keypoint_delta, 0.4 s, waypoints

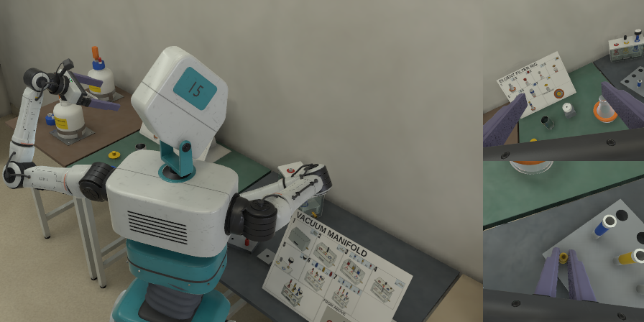R -62 1380 1467, -16 86 49, 95 0 31, 15. L -442 910 1622, 65 51 57, 55 20 -81, 128. Base. Camera 1416, 1 59 81, 100 -2 0

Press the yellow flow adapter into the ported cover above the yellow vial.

R524459498519500508492500497 L500500500 B500500500
